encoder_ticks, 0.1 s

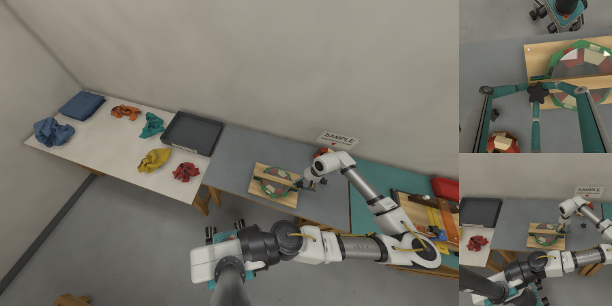R joints 77 110 -81 119 -88 85 165, 269 -491 129, 0 0 -100, 91 41 0, 33, tips 0 -23 199, 21 11 199, -19 12 199. Torso joints 406. Base. Camera 50 -24 1044, 49 -9 -87, -19 -98 -1
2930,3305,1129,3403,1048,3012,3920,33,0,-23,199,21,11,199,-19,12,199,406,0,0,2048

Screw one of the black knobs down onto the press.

2928,3305,1130,3402,1049,3011,3942,18,0,-15,197,15,9,197,-12,3,196,406,0,0,2048
